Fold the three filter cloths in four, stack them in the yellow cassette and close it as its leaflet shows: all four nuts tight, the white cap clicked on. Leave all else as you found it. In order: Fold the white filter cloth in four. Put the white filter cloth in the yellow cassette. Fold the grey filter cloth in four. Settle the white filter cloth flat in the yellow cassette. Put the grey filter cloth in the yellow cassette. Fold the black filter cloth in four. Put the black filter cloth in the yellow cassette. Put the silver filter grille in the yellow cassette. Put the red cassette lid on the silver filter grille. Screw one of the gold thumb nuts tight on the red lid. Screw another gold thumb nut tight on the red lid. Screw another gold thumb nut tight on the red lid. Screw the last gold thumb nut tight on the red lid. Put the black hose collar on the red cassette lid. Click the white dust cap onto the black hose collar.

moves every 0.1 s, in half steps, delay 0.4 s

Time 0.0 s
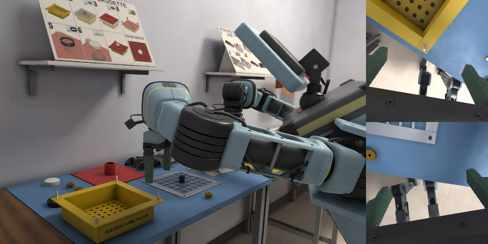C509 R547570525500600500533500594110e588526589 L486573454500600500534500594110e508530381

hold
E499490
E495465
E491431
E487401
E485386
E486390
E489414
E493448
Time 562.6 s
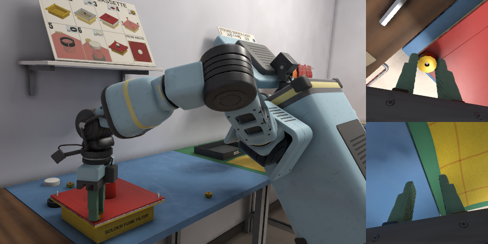C509 R573585587500600500573500568035e639537626 L452586416500600500522500598026e520505387

L499500499500582500506
L499500499500582500500
L499500499499580501506
L499500499499580501506
L500500500499580501500
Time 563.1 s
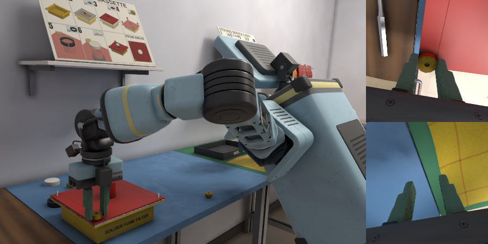C509 R573585587500600500573500568035e639537626 L452587416500600500583500556027e520511383

L500500500497582500506
L499500501499582499500
L499500501500580500506
L500500500500580500506
L500500500500582500500
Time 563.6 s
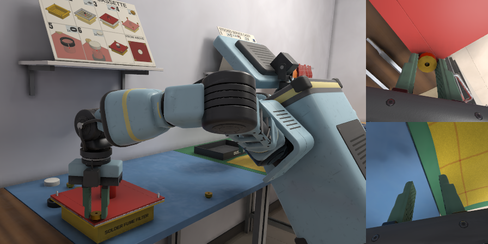C509 R573585587500600500573500568035e639537626 L452586416500600500599500486027e520515381

L500502500500582500506
L501502501500582500500
L501502501499582499506
L500500500499582499506
L500500500500574500500
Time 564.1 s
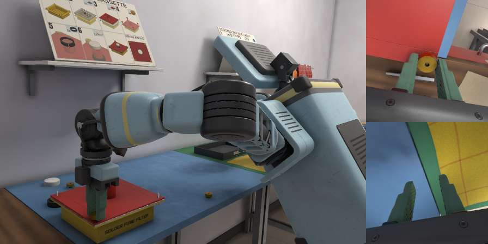C509 R573585587500600500573500568035e639537626 L452586416500600500563500422027e520519380

L500500500500546500506
hold
hold
hold
hold
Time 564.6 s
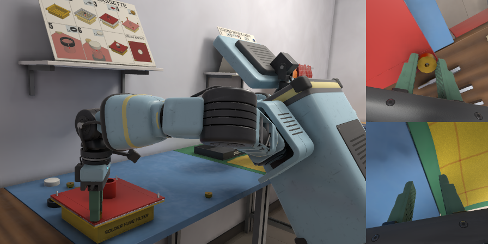C509 R573585587500600500573500568035e639537626 L452586416499600500498500400027e520521379

L500500500500500500512
hold
hold
hold
hold
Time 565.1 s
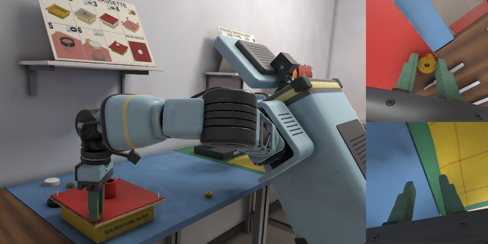C509 R573585587500600500573500568035e639537626 L452586416500600500495500400039e520521379

L500500500500490500500
L500500500500454500500
L500500500500418500500
L500500500501402501500
L500500500501400501500
L500498500501400501500
L500500500500398500500
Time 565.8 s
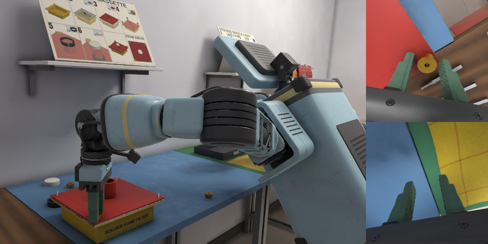C509 R573585587500600500573500568035e639537626 L452587416500600500518500402038e520520380

L500500500500398500500
L500500500500400500500
L500498500501400501500
L500500500501400501500
L500500500501400501500
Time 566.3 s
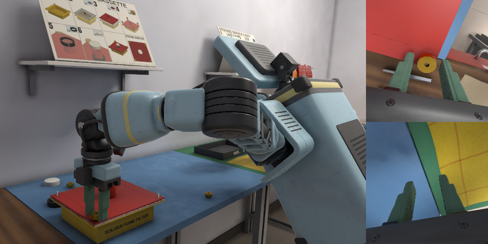C509 R573585587500600500573500568035e639537626 L452587416500600500590500456038e520515381

L500500500501398501500
L500500500500400500500
L500500500501400499500
L499498501501400501500
L500498500501398501500
